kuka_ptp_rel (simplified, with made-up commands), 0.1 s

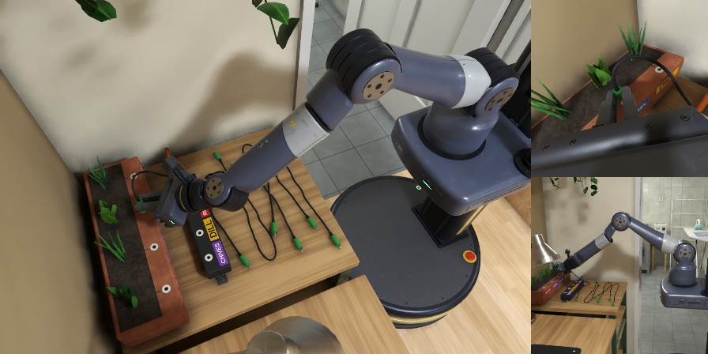R joints -1 69 56 -93 30 -69, 812 -95 119, 73 -49 -47, -55 -84 1, 12. Torso joints 508. Base. Camera 740 435 906, -21 -52 -83, -92 39 0

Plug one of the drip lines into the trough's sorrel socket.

GRIP(0.0)
